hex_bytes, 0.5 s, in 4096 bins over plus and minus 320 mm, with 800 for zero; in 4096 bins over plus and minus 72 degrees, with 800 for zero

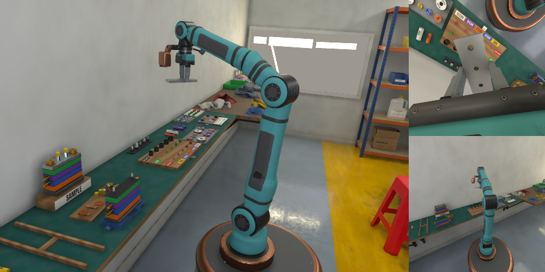R -82 241 1547, 0 100 1, 50 0 -86, 44. Base. Camera 1442, 2 32 95, 100 -6 0

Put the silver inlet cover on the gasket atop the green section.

551A6382B7F880364DB15800800800
